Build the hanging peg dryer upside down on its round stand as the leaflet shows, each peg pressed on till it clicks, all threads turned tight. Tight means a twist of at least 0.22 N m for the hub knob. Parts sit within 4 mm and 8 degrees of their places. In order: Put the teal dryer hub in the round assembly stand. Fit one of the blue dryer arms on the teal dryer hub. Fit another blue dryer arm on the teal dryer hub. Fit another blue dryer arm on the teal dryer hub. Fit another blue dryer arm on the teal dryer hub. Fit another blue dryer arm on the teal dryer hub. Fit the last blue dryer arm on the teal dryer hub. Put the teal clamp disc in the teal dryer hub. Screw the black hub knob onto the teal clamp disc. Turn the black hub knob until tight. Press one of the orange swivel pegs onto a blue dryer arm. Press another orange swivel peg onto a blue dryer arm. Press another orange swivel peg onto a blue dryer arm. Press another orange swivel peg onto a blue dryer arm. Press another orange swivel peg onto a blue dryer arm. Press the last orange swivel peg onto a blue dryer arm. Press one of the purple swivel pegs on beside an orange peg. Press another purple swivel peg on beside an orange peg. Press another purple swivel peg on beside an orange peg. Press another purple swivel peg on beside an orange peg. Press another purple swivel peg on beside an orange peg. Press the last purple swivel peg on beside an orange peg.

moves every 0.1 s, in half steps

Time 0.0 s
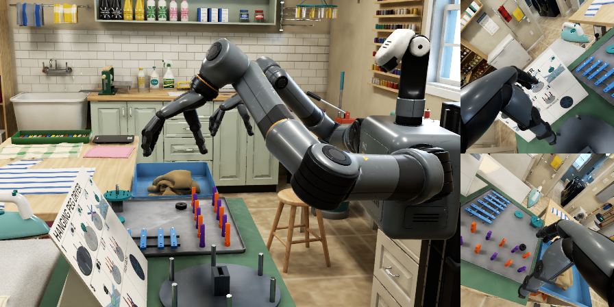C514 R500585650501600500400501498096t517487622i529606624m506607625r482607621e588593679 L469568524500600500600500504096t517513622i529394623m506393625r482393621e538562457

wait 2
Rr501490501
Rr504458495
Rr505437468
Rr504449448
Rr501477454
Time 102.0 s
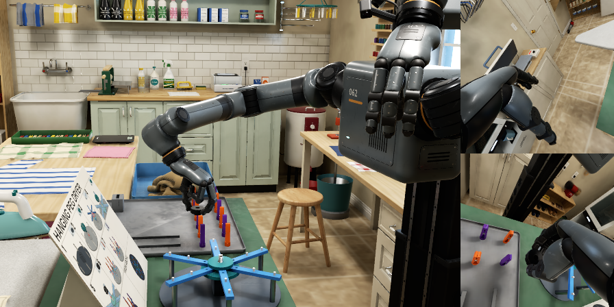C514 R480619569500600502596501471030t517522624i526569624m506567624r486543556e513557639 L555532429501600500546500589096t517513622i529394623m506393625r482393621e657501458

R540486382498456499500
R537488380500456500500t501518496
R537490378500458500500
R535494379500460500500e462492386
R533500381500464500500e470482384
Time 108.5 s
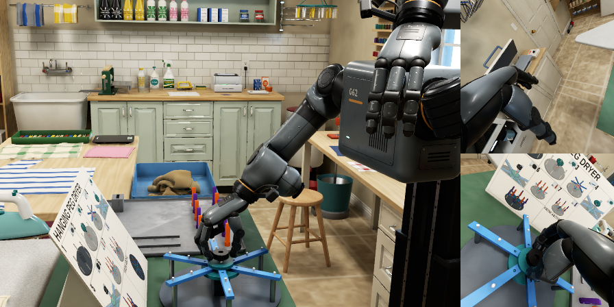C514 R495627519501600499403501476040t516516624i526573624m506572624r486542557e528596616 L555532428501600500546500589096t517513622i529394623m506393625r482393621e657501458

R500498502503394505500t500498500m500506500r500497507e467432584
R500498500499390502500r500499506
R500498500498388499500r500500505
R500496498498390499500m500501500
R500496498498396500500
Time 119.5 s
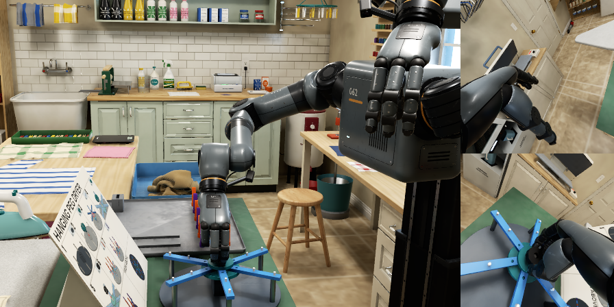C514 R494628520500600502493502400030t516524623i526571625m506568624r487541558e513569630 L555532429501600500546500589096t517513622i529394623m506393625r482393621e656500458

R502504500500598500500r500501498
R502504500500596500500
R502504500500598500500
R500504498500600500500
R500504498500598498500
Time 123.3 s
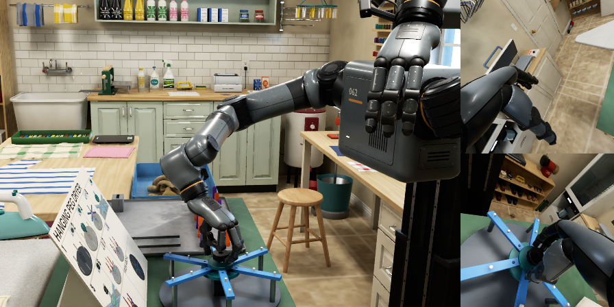C514 R494628520499600499589501454047t516514624i526578625m506578624r487540566e503562611 L555532429501600500546500589096t517513622i529394623m506393625r482393621e657500458

R501498498500390500500
R502498500502390500500e492488397
R504498499502406500500
R502498500502448500500
hold
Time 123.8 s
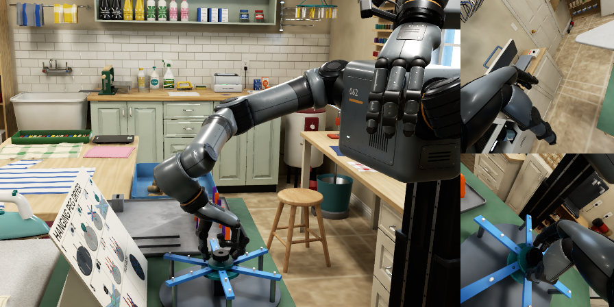C514 R494627520500600500596500526047t516514624i526578625m506578624r487540566e501561590 L555532428501600500546500589096t517513622i529394623m506393625r482393621e657500458

R500500502500498502500
hold
hold
Rt500505500i500496500m500496500
Ri500495500
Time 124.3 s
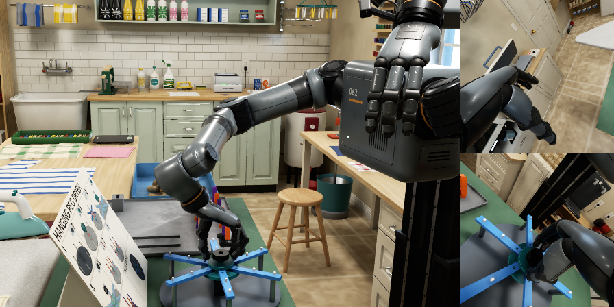C514 R494628520500600500596500527043t517517624i526576625m506576624r487540566e501561590 L555532428501600500546500589096t517513622i529394623m506393625r482393621e656500458

Rt500505500m500496500
Rt500505500i500495500m500496500
Rt500504500i500495500m500496500
R500500500500502500500t500504500i500495500m500496500
R500500500500518500500t500501500i500501500m500496501
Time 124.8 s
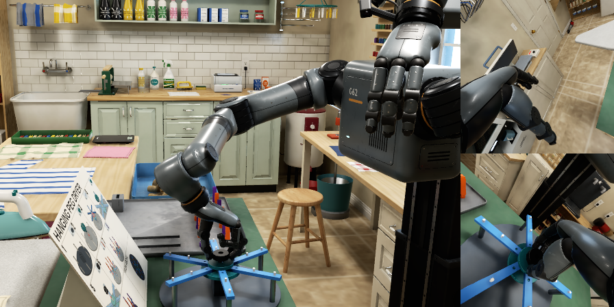C514 R494628520500600500597500524033t516522624i526571625m506571624r487540566e501561590 L555532429501600500546500589096t517513622i529394623m506393625r482393621e656500458

R498500500500554500500t500502500i500499500m500500501
R499500502500584498500t501507499i500496499m500498499r500500499
R499502504500596498500t502512498i499493499m500496498r500500497
R499500504500596500500t502513497i499492499m500495498
R499500504500598500500r500500497
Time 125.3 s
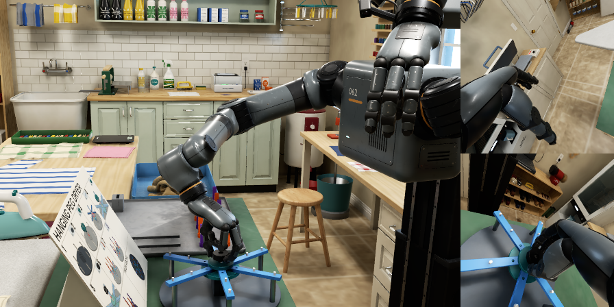C514 R494628520499600501585501447030t516524623i526571625m506570624r487540564e503564608 L555532429501600500546500589096t517513622i529394623m506393625r482393621e657500458

R499502502500598500500t502513497i499491498m500494498r500500497
R499502502500596500500r500500497
R499504502500598498500r500500497
R499506502500598498500
R500506502500596500500r500501497
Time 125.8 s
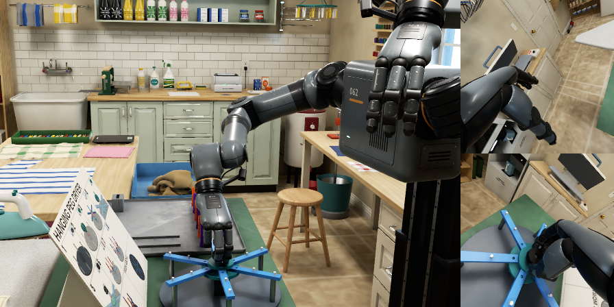C514 R495628520501600501510501401030t516524623i526571625m506570624r487540559e510566628 L555532429501600500546500589096t517513622i529394623m506393625r482393621e656500458

R500504502500598500500
R498504500500598500500
R498506500500598500500r500501499
R498506500500598500500
R498504500502600500500
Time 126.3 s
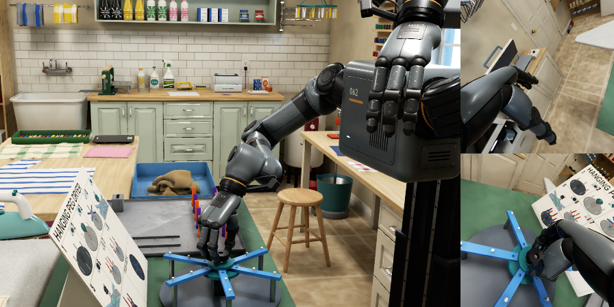C514 R495628520502600500428501431030t516524623i526571625m506569624r487542557e522583629 L555532429501600500546500589096t517513622i529394623m506393625r482393621e656500458

R496506501502598500500
R497506503502598500500
R499504502502582500500
R499504502502548500500
hold
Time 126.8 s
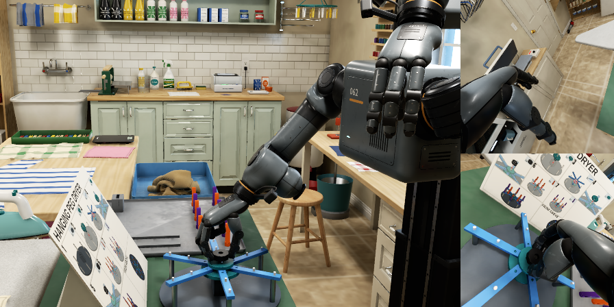C514 R495628519502600498401502490030t516523623i526570624m506569624r487542557e529597612 L555532428501600500546500589096t517513622i529394623m506393625r482393621e656500458

hold
hold
R498500500500500500500
hold
hold
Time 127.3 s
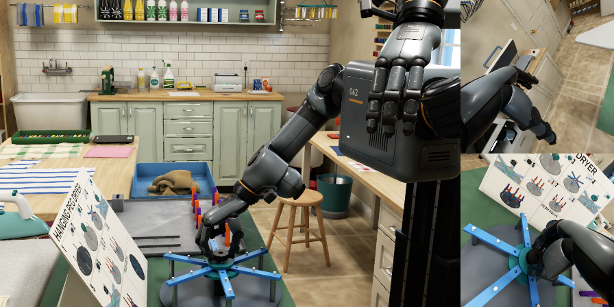C514 R495628519502600498400502490030t516523624i526570624m506569624r487542557e529597612 L555532428501600500546500589096t517513622i529394623m506393625r482393621e657500458

hold
R500500500
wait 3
R499502502t501511498i500494499m500496499r500501499
R499506502t500504500i500498500m500499500r500501500
R499506502502500501500t500499500i500501500m500501500r500499500
Rt500499500r500499501
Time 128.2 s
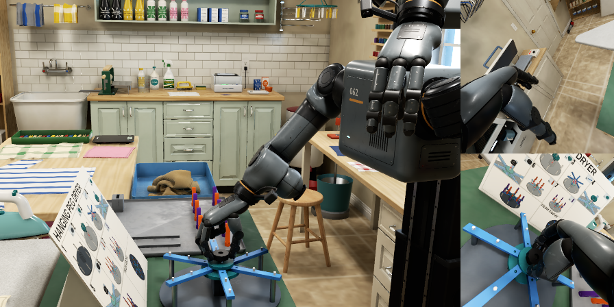C514 R495628520501600499401501490033t516521624i526571625m506569624r487542557e529597612 L555532428501600500546500589096t517513622i529394623m506393625r482393621e656500458

R499502502t500499500i500502500m500502500
R498498500500492500500t500498500i500502500m500503500
R500498500500454502500t500496500i500505500m500506500r500500501
R500498500503414505500t501494499i501506500m500507500r500499505e472452574
R500496502501394504500r500499505
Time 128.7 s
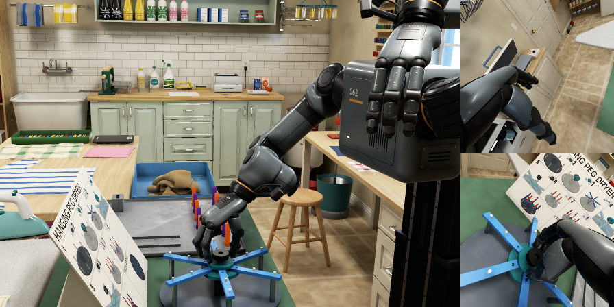C514 R495628520499600501414500449045t516516623i526577625m506576624r487541560e526592620 L555532428501600500546500589096t517513622i529394623m506393625r482393621e656500458

R500496502500388502500t501498500r500499506
R500498500498388500500r500500505e458410557
R500498498498390499500m500501501r500500504
R500498498498398499500
R498498499498406499500
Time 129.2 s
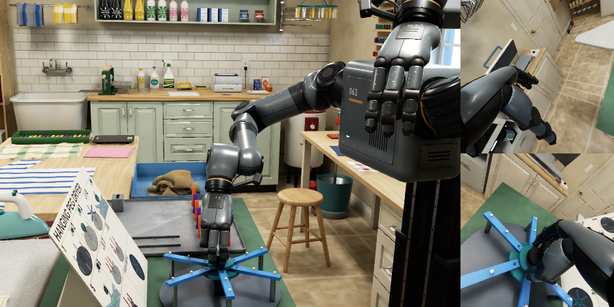C514 R495629520499600501497501400047t517515624i526578625m506579625r487541566e514569631 L555532428501600500546500589096t517513622i529394623m506393625r482393621e657500458

R498496500498408500500
R498496500500408500500
R500496498500404498500
R501496496500398498500
R501498496500392498500
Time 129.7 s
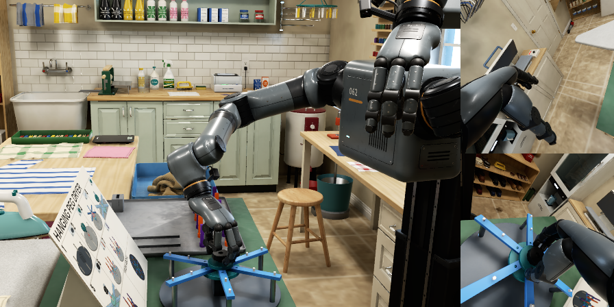C514 R494629521499600499577501436047t517515624i526578625m506579625r487541567e504561617 L555532429501600500546500589096t517513622i529394623m506393625r482393621e657500458

R501498498500390498500
R501496498500388500500
R502498500500388500500
R502498500502402500500
R502498500502444500500e498488449
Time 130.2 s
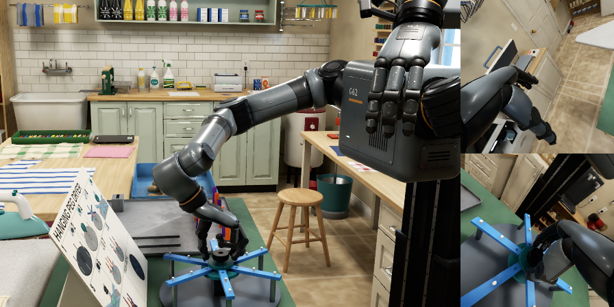C514 R494628520501600499597499524047t517515624i526578625m506579625r487541567e501561592 L555532428501600500546500589096t517513622i529394623m506393625r482393621e657500458

hold
hold
hold
hold
Rt500501500i500499500m500498500
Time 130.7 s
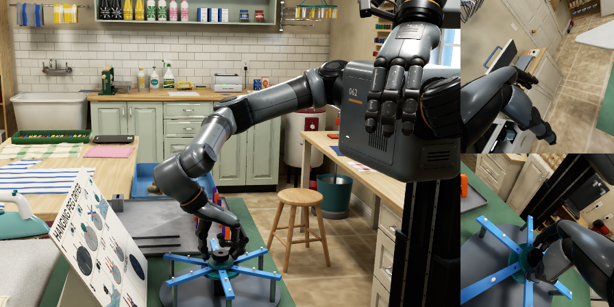C514 R494628521501600499596499527047t517515624i526578625m506579625r487541567e501560590 L555532429501600500546500589096t517513622i529394623m506393625r482393621e656500458

Rt500505500i500495500m500494500
hold
Rt500505500i500495500m500494500
Rt500504500i500495500m500494500
Rt500504500i500495500m500494500
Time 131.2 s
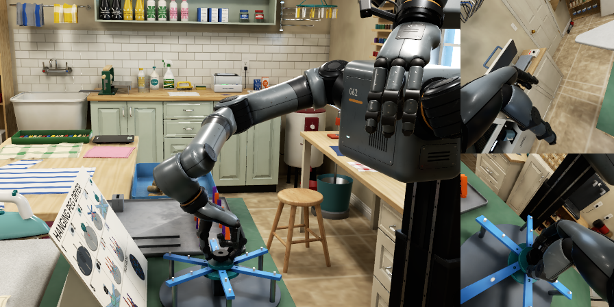C514 R494628520501600499596499527034t517521624i526571625m506571625r487541567e501560590 L555532429501600500546500589096t517513622i529394623m506393625r482393621e656500458

R500500500500504500500t500504500i500495500m500500499
R500502500500532502500t500501500i500499500m500498499
R500502500500568500500t500506498i500497499m500495498r500500499
R499500502500590498500t501511497i500495498m500492498r500500497
R499500504500596500500t501513497i499493498
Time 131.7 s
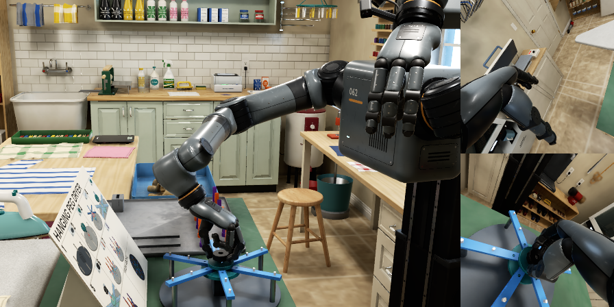C514 R495628520500600500597500475030t516523623i526570624m506570625r487541565e502562600 L555532428501600500546499589096t517513622i529394623m506393625r482393621e656500458

R499500504500598500500m500493498r500500497
R499500502500598500500r500500497
R498502500502596500500
R498504500502596500500r500500497
R499504502500598500500
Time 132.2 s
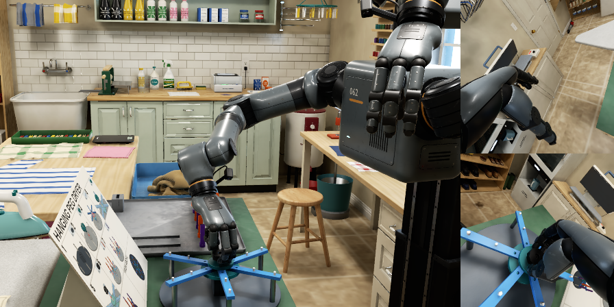C514 R495629520500600502539502408030t517523623i526570624m506569624r487541560e507564623 L555532428501600500546500589096t517513622i529394623m506393625r482393621e657500458

R499504502500598500500r500500497
R499504502500596500500
R499506502500598500500
R499506502500598500500r500501499
R499506502500600500500
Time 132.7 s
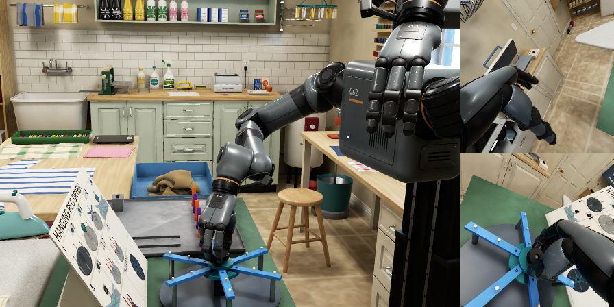C514 R495628520501600501451501413030t517523623i526570624m506569624r487541558e517575631 L555532428501600500546500589096t517513622i529394623m506393625r482393621e656500458

R496506501502598500500
R496504501502598500500r500501499
R498506500502596500500
R499506502502596500500
R499504502502568500500
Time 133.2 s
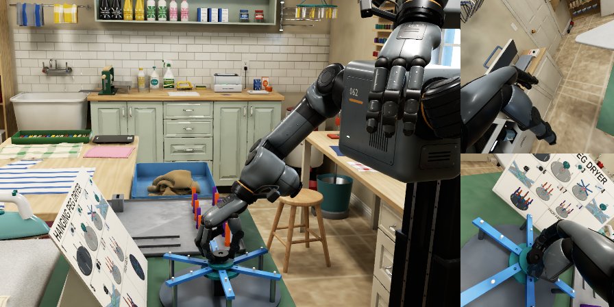C514 R495628519502600499402502482030t517523623i526569624m506569624r486542557e526594616 L555532428501600500546500589096t517513622i529394623m506393625r482393621e656500458

R499504502502530501500
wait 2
R499504502t501511498i500495499
Rt500505499i500498499m500497499
Rt500499500i500501500m500501500
hold
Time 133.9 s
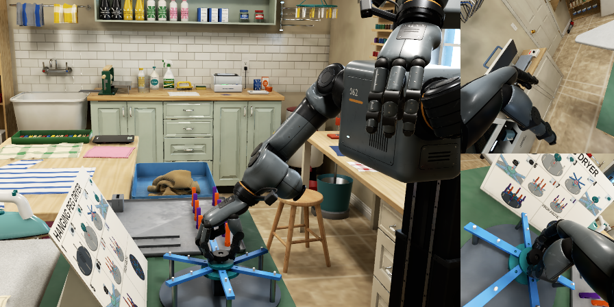C514 R495628519501600499401501489032t516521623i526569624m506569624r486542557e527596612 L555532428501600500546500589096t517513622i529394623m506393625r482393621e656500458

R499502504t500499500i500502500m500502500
R501498504502492500500t500498500i500502500m500503500
R500496502502454501500t500497500i500504500m500504500e484472543
R500496500501412504500t500494500i501507500m500508500r500499504
R500498502500394502500t500496500r500499505
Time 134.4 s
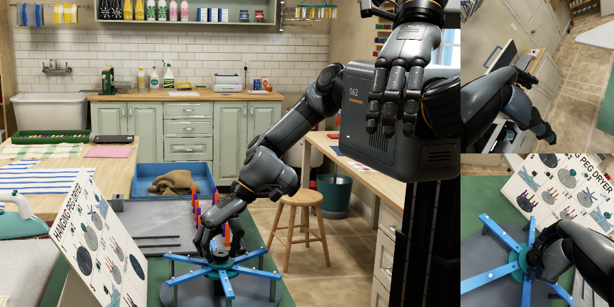C514 R495628520500600501410501456041t516517623i526575624m506574624r487542557e524590621 L555532428501600500546500589096t517513622i529394623m506393625r482393621e656500458

R500498502498392500500r500499505e466422572
R500498500498390500500r500499505
R500498498498390500500r500499505
R499498496498398499500
R498498499500404498500
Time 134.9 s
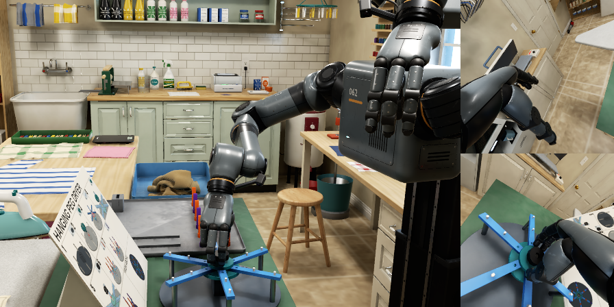C514 R495629520499600501489501401047t516515623i526579624m506578624r487540566e513568631 L555532429501600500546500589096t517513622i529394623m506393625r482393621e656501458

R498496500500408498500r500500501
R498496500498410499500
R500496498498406499500
R501496498500400500500
R501496496500392500500
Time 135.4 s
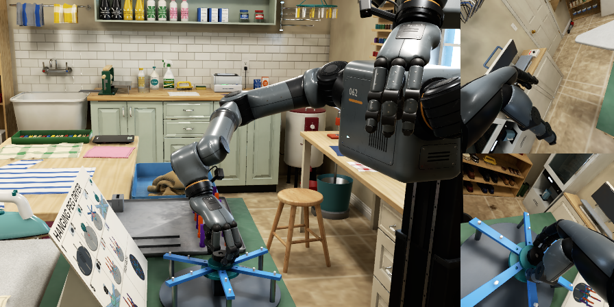C514 R494629521498600500570501429048t516515623i526579624m506578624r487540567e504560617 L555532429501600500546500589096t517513622i529394623m506393625r482393621e656501458

R501498496500390498500
R501498498500388498500
R502498500500390500500e490488399
R502498500500404502500
R502498500502444501500
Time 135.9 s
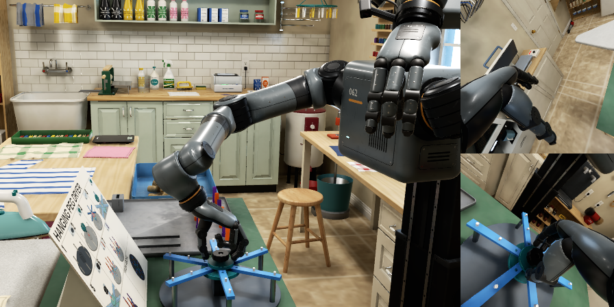C514 R494628520500600498598500520047t516515623i526579624m506578624r487540567e501560592 L555532428501600500546500589096t517513622i529394623m506393625r482393621e656501458

hold
hold
hold
hold
Rt500501500i500499500
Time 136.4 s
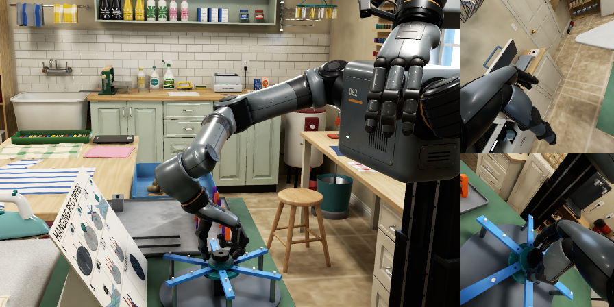C514 R494628521500600499596500527047t516515623i526579624m506578624r487540567e501559590 L555532429501600500546500589096t517513622i529394623m506393625r482393621e656501458

Rt500505500i500495500m500496500
hold
Rt500505500m500496500
Rt500504500i500496500m500496500
Rm500496500
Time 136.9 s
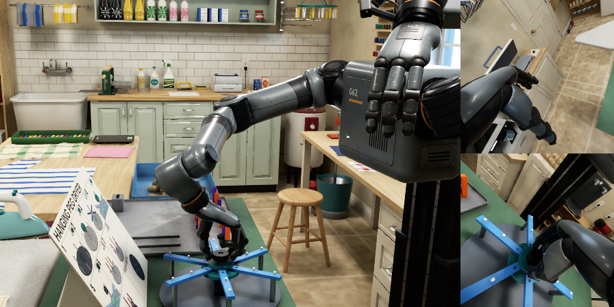C514 R494628520500600500596500527037t516520623i526573624m506574624r487540567e501559590 L555532428501600500546500589096t517513622i529394623m506393625r482393621e656501458

R500500500500502500500t500503500i500497500m500496500
R500500500500532500500t500504500i500497500m500496500
R500500500500570500500t500499500i500497500m500501500
R500500502500592498500t501503500i500499500m500499500
R500500502500596498500t501508499i500498500m500497499r500500497
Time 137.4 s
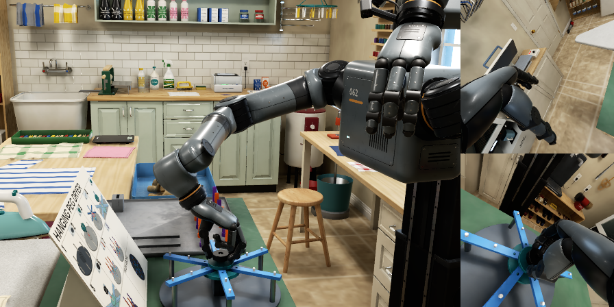C514 R495628520499600500599501484034t516521624i526571624m506571624r487540567e501562600 L555532428501600500546499589096t517513622i529394623m506393625r482393621e656501458

R499502502500598500500t502513497i500495499m500494498
R500502500500596500500r500500497
R500502500500598500500t502513497i499493498m500493498r500500497
R500502500500598500500i499493499r500500497
R500504500500598500500r500500497
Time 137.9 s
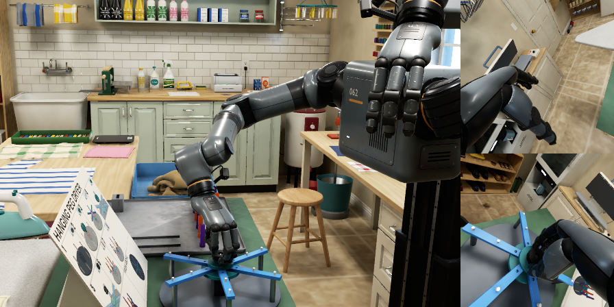C514 R495629520499600502547502412031t517524623i526571624m506570624r487540562e507563623 L555532428501600500546500589096t517513622i529394623m506393625r482393621e656501458

R498504500500596500500m500494499r500500497
R498504500500594500500
R498504500500596500500r500501497
R498504500500598500500
R496506501500598500500
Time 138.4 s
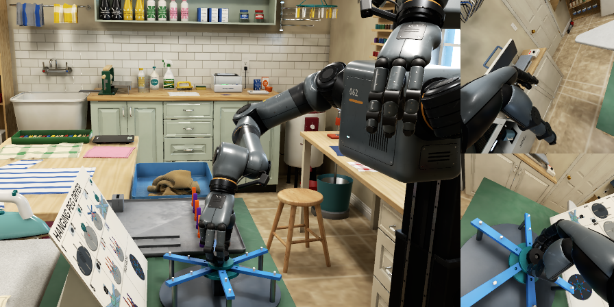C514 R495628520502600501459502409030t517524623i526571625m506570624r487541558e516574631 L555532428501600500546500589096t517513622i529394623m506393625r482393621e656501458

R496506501502598500500r500501499
R496506501502600500500
R496506501502598500500
R494506501502596500500
R496506501502568500500
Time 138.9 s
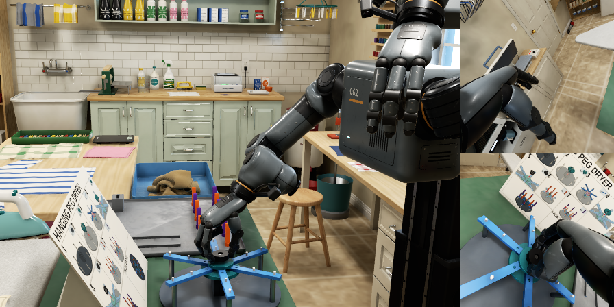C514 R495628519503600498403502477031t517523623i526570625m506569624r487542557e525593616 L555532428501600500546500589096t517513622i529394623m506393625r482393621e656501458

R496506501502528500500
hold
hold
R498500500500500500500
hold
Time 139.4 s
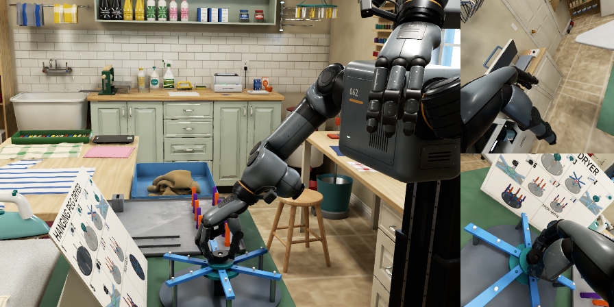C514 R495628519502600497401502489031t516523623i526570625m506569624r487542557e526595613 L555532429501600500546500589096t517513622i529394623m506393625r482393621e656501458

hold
R498502500
hold
R500500500500500500500
hold
hold
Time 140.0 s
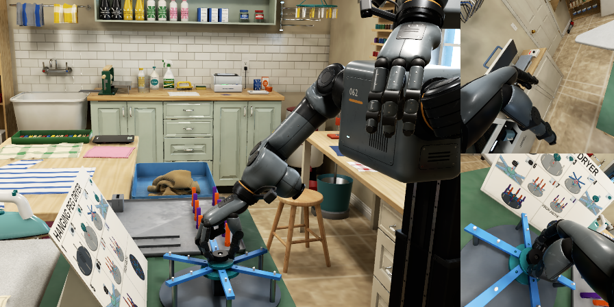C514 R495628519502600497401502489031t516523623i526570625m506569624r487542557e527595613 L555532428501600500546500589096t517513622i529394623m506393625r482393621e656501458

hold
R498504500502500500500t501508499i500497499m500497499
R496506501504500501500t500501500i500499500m500499500
R499506502t500499500i500501500m500501500
Rt500499500i500502500m500502500
R499502502t500499500i500503500m500503500
